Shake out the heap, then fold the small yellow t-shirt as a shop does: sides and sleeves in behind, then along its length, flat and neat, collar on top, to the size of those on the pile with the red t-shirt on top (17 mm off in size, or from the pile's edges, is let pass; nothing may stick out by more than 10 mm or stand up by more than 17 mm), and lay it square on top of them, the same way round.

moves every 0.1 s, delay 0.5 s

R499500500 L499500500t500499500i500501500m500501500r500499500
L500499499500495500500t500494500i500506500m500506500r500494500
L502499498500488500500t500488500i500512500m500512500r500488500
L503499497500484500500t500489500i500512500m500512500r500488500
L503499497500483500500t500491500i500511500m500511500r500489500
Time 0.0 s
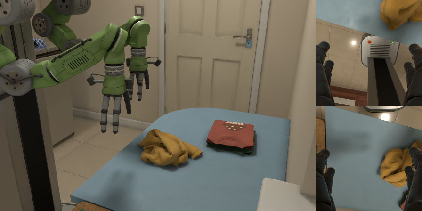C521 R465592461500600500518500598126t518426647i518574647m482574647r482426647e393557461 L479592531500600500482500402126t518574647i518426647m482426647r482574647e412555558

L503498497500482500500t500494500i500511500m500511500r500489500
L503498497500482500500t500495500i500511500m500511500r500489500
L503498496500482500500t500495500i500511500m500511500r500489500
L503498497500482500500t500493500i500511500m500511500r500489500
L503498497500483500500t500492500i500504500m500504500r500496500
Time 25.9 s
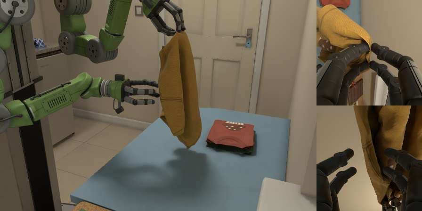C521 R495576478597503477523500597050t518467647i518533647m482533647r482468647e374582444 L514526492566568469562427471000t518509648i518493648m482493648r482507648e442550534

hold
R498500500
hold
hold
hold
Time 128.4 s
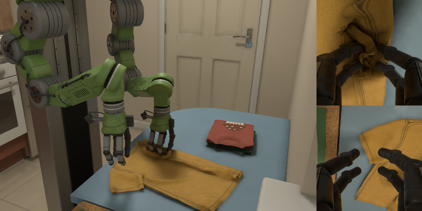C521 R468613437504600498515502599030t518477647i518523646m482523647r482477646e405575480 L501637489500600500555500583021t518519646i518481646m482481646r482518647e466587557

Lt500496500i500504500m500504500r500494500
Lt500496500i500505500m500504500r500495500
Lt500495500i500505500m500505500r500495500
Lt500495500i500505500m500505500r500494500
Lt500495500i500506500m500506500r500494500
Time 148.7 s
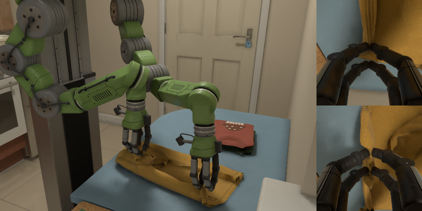C521 R482619461500600500555500583000t518494647i518510647m482508647r482492647e411582475 L533628425504598478555516582000t518508648i518492648m482494648r482505648e494572507

R510510516 L507504512498500503500
R508510513502500499500 L505504509498500502500
R506511511 L504505507498500502500
R506511510501500498500 L504505507498500502500
R504508508 L503503505498500501500
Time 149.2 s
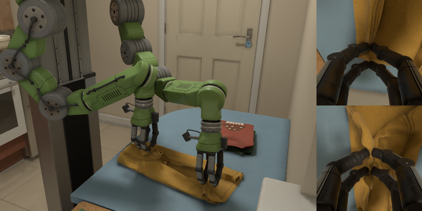C521 R487621469501600501555498583000t518494647i518510647m482508647r482492647e414584475 L536629430498597474555522580000t518508648i518492648m482494648r482505648e496574511

L501501503
R500500501501500500500
hold
hold
hold
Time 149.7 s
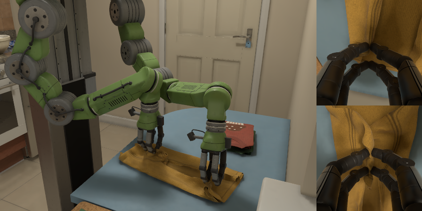C521 R492627476503600504555496583000t518494647i518510647m482508647r482492647e417588475 L539631435494595471554528580000t518508648i518492648m482494648r482505648e497576515

R500502502 L502500504
R501504504 L504501507
R502505505 L505501509
R503506505 L505501509
R503506505 L505503508
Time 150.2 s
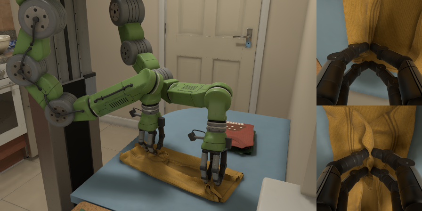C521 R493628477503600505555494583000t518494647i518510647m482508647r482492647e417589475 L540632435494595470554529579000t518508648i518492648m482494648r482505648e497577516

R501505504 L504506508
R501505504 L503507507
R501505503 L503505506
L502503504
hold
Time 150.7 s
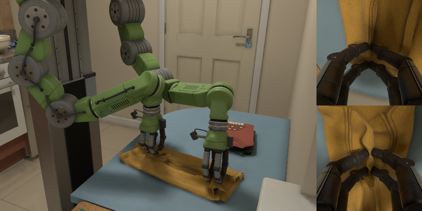C521 R494631479503600505555495583000t518494647i518510647m482508647r482492647e418590475 L543633439494595469554529579000t518508648i518492648m482494648r482505648e498578518

R500500501
hold
hold
R499499500 L499499501
R498499499
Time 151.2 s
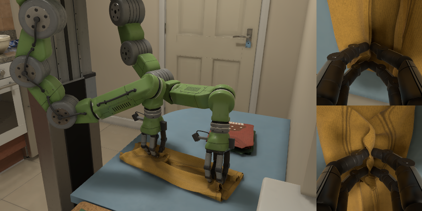C521 R494633480503600505555495583000t518494647i518510647m482508647r482492647e418591475 L544635441494595470554529579000t518508648i518492648m482494648r482505648e498579519

R496499497
R495500495
R495500494
R496500495t500524485i500465478m500466477r500534478 Lt500487493i500520489m500518490r500481489
Rt500510493i500481489m500482489r500518489 Lt500496496i500509494m500507495r500493494
Rt500493499i500501498m500503498r500497498 Lt500506498i500496497m500494498r500507498
Rt500488500i500509500m500511500r500489500 Lt500509500i500491499m500489500r500512500
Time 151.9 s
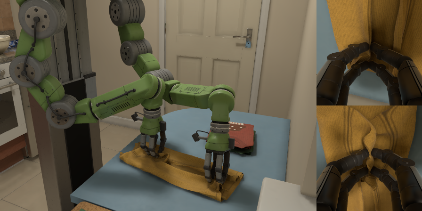C521 R493633479503600505555494583000t518494647i518510647m482508647r482492647e417591475 L544635441494595470554529579000t518508648i518492648m482494648r482505648e498579520

Rt500487501i500512501m500513501r500488501 Lt500510501i500489500r500511501
Rm500511501 Lt500506501i500492501m500493501r500508501
Rt500497500i500504500m500504500r500496500 Lt500502500m500497500
Rr500499500 Lt500499500
Rt500501500i500499500m500499500
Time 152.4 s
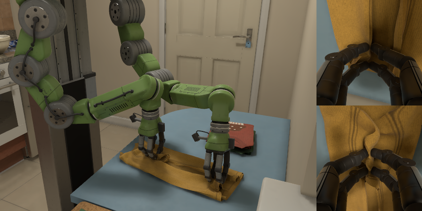C521 R493634477503600505555494583006t518488646i518511645m482510645r482489645e416591475 L544635441494595470554529579006t518512646i518490646m482490646r482509646e498579520

Rr500501500
Rt500505498i500494498m500494498r500506498
Rt500508497i500489496m500488496r500511496
Rt500506498i500491497m500491497r500509497
Rt500502500i500497500m500496500r500503500
Ri500501501m500501501
Rt500499501i500503502m500503502r500497502
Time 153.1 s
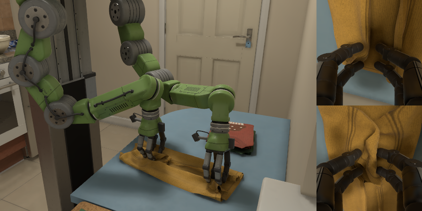C521 R493634477503600505555494583021t518482646i518518646m482519646r482482646e416591475 L544635441494595470554529579018t518517647i518483647m482483647r482517647e498579520

hold
Ri500502501m500502501r500498501
Rt500499501
R500499501i500502501m500502501r500498501 L500498501
R500493501 L501494502
R501487502 L502488504501500500500
R501484503 L503485505
R500484503t500497500i500503500m500503500r500497500 L502485505502500499500t500502500i500499500m500498500r500502500
R497482501t500492500i500508500m500508500r500492500 L500483501503500497500t500506500i500494500m500494500r500506500
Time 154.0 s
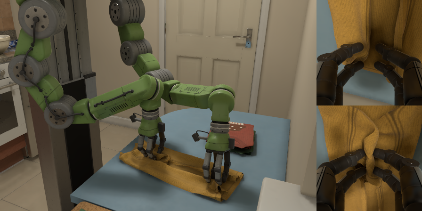C521 R493634477503600505555494583012t518486646i518514645m482513646r482486646e416591475 L544635441494595470554529579018t518517647i518483647m482483647r482517647e498579520

R493479498501500499500m500508500 L498481495504500495500
R490478496e493485500 L497479492504499494500e499495493
R490478496501500499500 L496480492505499493500i500498500
R490478496501500499500e492481500 L497479492505499493500e498496492
R491480497 L497481492504499493500
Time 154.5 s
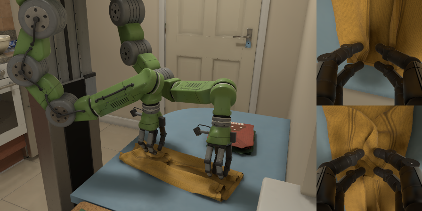C521 R493627478503600505555494583017t518484646i518516646m482516646r482484646e418588475 L545629443495596472554526580020t518518647i518482647m482483647r482518647e498577519

R494486498501500500500 L498487495503500495500
hold
hold
hold
R500507500504500497500t500497500i500503500m500503500r500497500 L499505496503500501500t500497500i500503500m500502500r500497500e504499492
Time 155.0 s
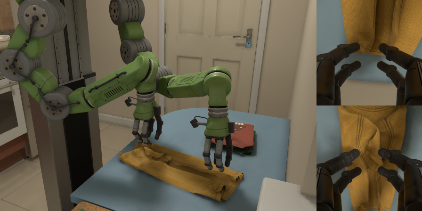C521 R489615476505600507555492583030t518477646i518523646m482523647r482477646e413580475 L545619439507598479555514582030t518523647i518477647m482477647r482523647e497574513

R500515499509500494500t500495500i500505500m500505500r500495500e491518501 L499511491505500501500t500495500i500505500m500505500r500494500e504498491
R500518498511500492500 L499515487507500502500t500495500i500505500m500505500
R501516499511500492500 L500514486507499502500t500495500i500505500m500505500r500494500
R501517500511500492500 L500514487507499501500t500497499i500504499m500504499r500495498
R501518500510500493500 L499515490506500501500t500490496i500515494m500515494r500484494
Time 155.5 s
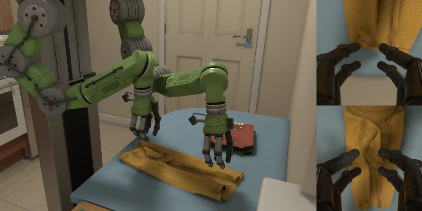C521 R488613475505600508555491583030t518477646i518523646m482523647r482477646e413579475 L544617438510598481556510582030t518523647i518477647m482477647r482523647e496574512

R501517501506500495500 L499515494t500498499i500503499m500503499r500496499
R501516502 L499516499t500493498i500510497m500509497r500490497
R501515503 L499517502t500504502i500494503m500494503r500507503
R501514504500500500500 L500516502
R502509506 L500511501
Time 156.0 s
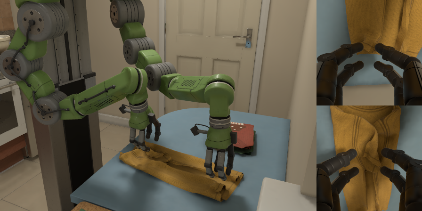C521 R489622475518594528552467579039t518472646i518528646m482528647r482473646e407590476 L544625432506600495555501584016t518515646i518484646m482484646r482515646e501565500

R505503508 L500506501i500497501r500504501
R506500510 L500504501
R505499511 L500504501
R505499511 L499504501
R506499510 L499503501
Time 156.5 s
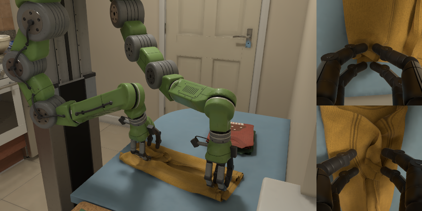C521 R490631476521593531551462577040t518472646i518528646m482528647r482472646e405592477 L544634431506600496555500583011t518514646i518487646m482487646r482512646e501566499

R507499510
R506498510
R506498510
R506498511
R506498511 Lt501501501
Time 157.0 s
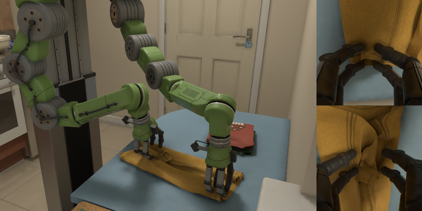C521 R493631481521593531551463578040t518472646i518528646m482528647r482472646e407593476 L544637431506600496555500583013t518515646i518485646m482485646r482515647e501566499

R506498510 L500498502
R506499510 L500492502499500500500
R507500511 L500485503498500500500
R506500511 L500482504498500501500
R506500511 L501481503498500501500
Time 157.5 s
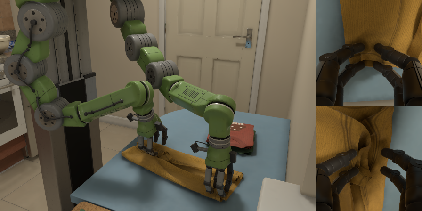C521 R496630486521593531551463577040t518472646i518528646m482528647r482472646e410593475 L544637431506600496555500583013t518515646i518485646m482485646r482515647e501566499

R506500511 L501480503497500500500t499499499
R506500509 L500482503
R503500506 L500489502499500501500
hold
hold
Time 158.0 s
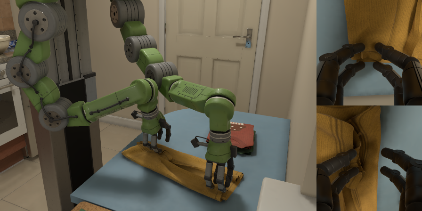C521 R499630491520593531551463578040t518472646i518528646m482528647r482472646e412593475 L544632431505600494555502583014t519516647i518485646m482485646r482515647e501567501

hold
R499503500 L509499515
R499506499 L518499529
R499507499 L523499536
R499507499 L523500535t500498500i500502500m500502500r500498500
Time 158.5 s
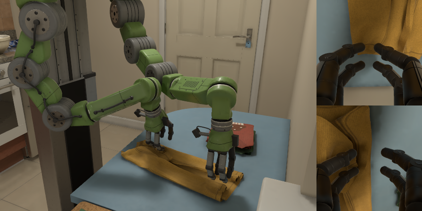C521 R502630495521593531551463578040t518472646i518528646m482528647r482472646e415593475 L545625432505599491555505583013t518515646i518485646m482485646r482515647e501568503

L519505529503500498500t500497499i500506498m500506498r500494498
R498500500 L513510521505500497500t500499500i500502500m500502500r500498500
R498492499 L507514511504500498500t500496499i500506498m500506498r500493498
R497485498 L502519504t500491497i500513495m500512495r500487495
R498480497 L499521501501500501500t500501501i500498501m500498501r500502501
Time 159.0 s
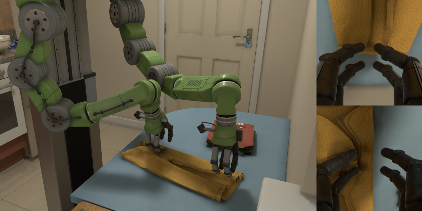C521 R501632494521593531551462577040t518472646i518528646m482528647r482472646e414594475 L551625441505599491555505583013t518515646i518485646m482485646r482515647e502571509

R497481497500499500500t500497500i500503500m500503500r500496500 L499519500
R496488497498493499500t500491500i500509500m500509500r500491500 L500511501
R494496496497487497500t500488500i500512500m500512500r500488500 L499504501
R494499495496484496500
R494500495496483496500
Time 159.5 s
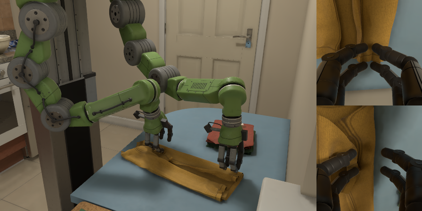C521 R501630493521593531551462577040t518472646i518528646m482528647r482473646e413593475 L558631451507600495555500583001t518509645i518492644m482492644r482507645e504574513

R494500495495483496500
R494500496495483496500 Lt501501500i500498501
R494500495496483496500
R493500495496483497500
R493500495496483497500
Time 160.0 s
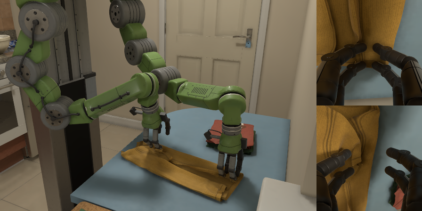C521 R498625490519593531534464587062t518461646i518538646m482539647r482462646e413592475 L557637451506600496555500583009t518513647i518488646m482487646r482513647e504574512

R494499495495483496500
R494500495495483496500 Li500498500
R494499496496483496500
R493500496496483496500
R493500495496484496500 Lt499500501i500498501
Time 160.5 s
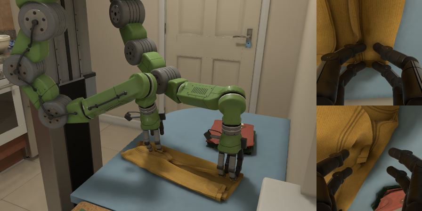C521 R495626488516594530502470595064t518460646i518540646m482540647r482460646e412590475 L557637451506600496555500583010t519513646i518487647m482487646r482513647e504574512

R494499495495484496500
R494500495495483497500
R494500495496483497500
R494500495496483496500 Lt500501500
R494499495496483496500
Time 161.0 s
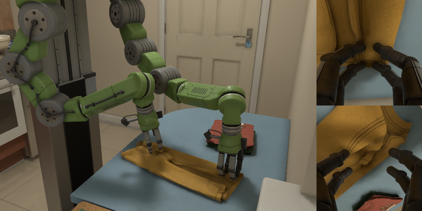C521 R492626485515595527471478593064t518460646i518540646m482540647r482460646e409589475 L557637451506600496555500583010t519513646i518487646m482487646r482513647e504574512

R494499495496483496500
R493500495496484496500 Lt500500499
R494500495495484496500 Li500499500
R493500496495483496500
R494500496496484497500 L499499501
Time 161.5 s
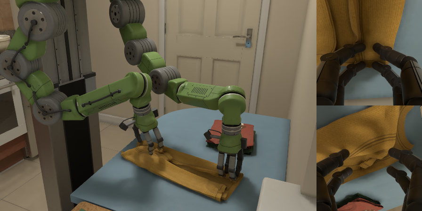C521 R489626481514596524442488581064t518460646i518540646m482540647r482460646e407587475 L557637451506600496555500583010t518513647i518486647m482487646r482513647e504574512

R496505498498490498500 L499494501499500500500
R498510500 L499488502498500500500
R499513501 L499485502498500501500i500501500
R500513501 L498485502498500501500i500501500
R500513501 L498485502498500501500
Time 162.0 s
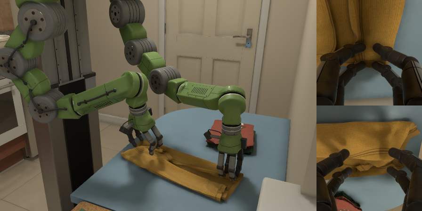C521 R487626479514597521422497562064t518460646i518540646m482540647r482460646e405586476 L557637451506600496555500583010t518513646i518487647m482487646r482513647e504574512

R499512500 L498486503498500500500t500503501i500497500m500496500r500504500
R497507498 L495486506498502500500t500509501i500491500m500491500r500509500
R495503495 L491488510499504501500t500510500i500491500m500490500r500510500
R495500494 L490487513500505501500i500493500m500493500r500507500
R495500494 L490487514500505501500
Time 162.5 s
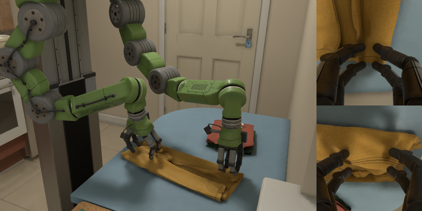C521 R486631478513597521416500555064t518460646i518540646m482540647r482460646e403587476 L557631451505600493555503583010t518513646i518487647m482487647r482513647e504575514

R495500494499500500500 L490488513500505501500
R495500493 L490488513500504501500
R495500493 L490488513500504500500
R495500494 L489488513500505500500
R494500494 L489488513501505501500
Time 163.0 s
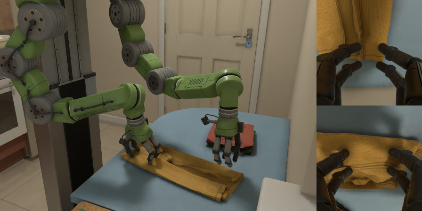C521 R484634476513597521416500555064t518460646i518540646m482540647r482460646e401588477 L553624455504599490560506580029t518523646i518478647m482478647r482522647e500577519

R494500495 L491488512501505501500
R497500497 L494493508
R499500499
hold
hold
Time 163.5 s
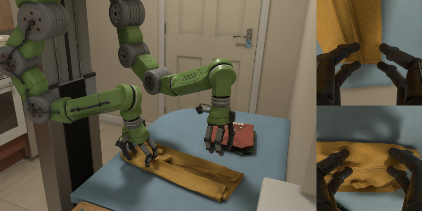C521 R482634472514597520416500555064t518460646i518540646m482540647r482460646e400587478 L549618461503599489566506575030t518523646i518477647m482477647r482523647e497578523

R499492501 L499497518499507500500
R499484501 L500494536498514499500
R500481501 L500493545497518499500
R501483501t500503500i500497500m500497500r500503500 L499494544498518499500
R511489502498500501500t500508500i500492500m500492500r500508500 L495496541499518499500
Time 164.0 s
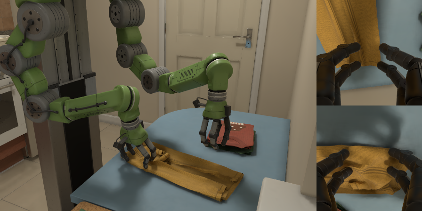C521 R481635471513597520416500555064t518460646i518540646m482540647r482460646e399587478 L546615464501599490569506572030t518523646i518477647m482477647r482523647e496578525

R521496503496500503500t500512500i500488500m500488500r500512500 L490497536500518498500
R527499503495500504500t500512500i500488500m500488500r500512500e518501494 L488497534501518498500e480493523
R527499503495500503500t500512500i500488500m500488500r500511500e531498493 L487497534501518498500e488494512
R527498504495500503500t500512500i500488500m500488500r500511500 L486496535500518498500
R527499504495500503500t500505500i500495500m500495500r500505500 L486498535500518497500
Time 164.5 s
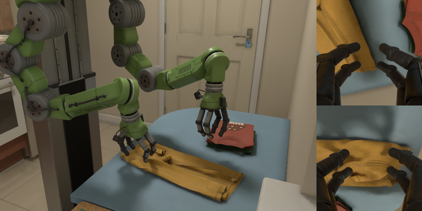C521 R481627471513597520417500555062t518461646i518539646m482539647r482461646e402585477 L545613482500599486585508552030t518523646i518477647m482477647r482523647e490580538

R527498504495500503500t500507498i500489497m500489497r500511497 L486497534500518497500
R524500503496500503500t500502500i500498500m500498500r500501500 L487497532501517498500
R515508502497500501500t500503501i500496501m500496501r500503501 L492498520501510499500
R505516501t500501500i500497500m500497500r500502500
R499520500t500513495i500481492m500480492r500519493 L499500500
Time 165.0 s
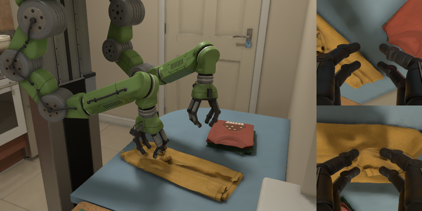C521 R494627472508599512416500555029t518478646i518523647m482523647r482476646e415585474 L540611499499599486597504525030t518523646i518477647m482477647r482523647e481579547

R499516500t500501500i500499500m500498500r500501500
R499494500i500504502m500504502r500498502e498504500 L498499500500500500500e497492501
R497474502500500500500t500491503i500512504m500512504r500490504
R490477511t500493501i500509501m500509501r500492501
R482494521i500506500r500495500
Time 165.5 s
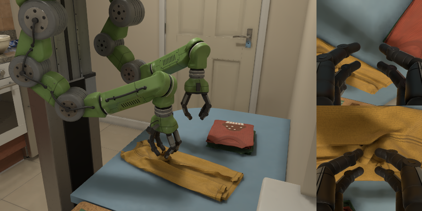C521 R504632474504600506416500555015t518484646i518515646m482515646r482484646e426585474 L535610511499599486600501503030t518523646i518477647m482477647r482523647e473577554

R477503526m500503500r500497500
R478505525
R486509516
R495514506
R499516500
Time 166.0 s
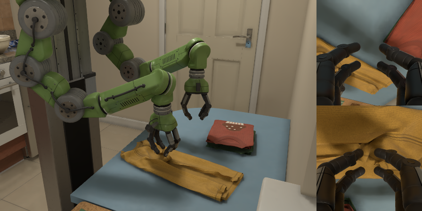C521 R502627475504600506416500555019t518482647i518517646m482517647r482483646e425585474 L535610511499599486600501503030t518523646i518477647m482477647r482523647e472575554

R500513500
R499496500
R497479499t500497500i500503500m500503500r500497500
R489481494
R481492488m500503500r500497500
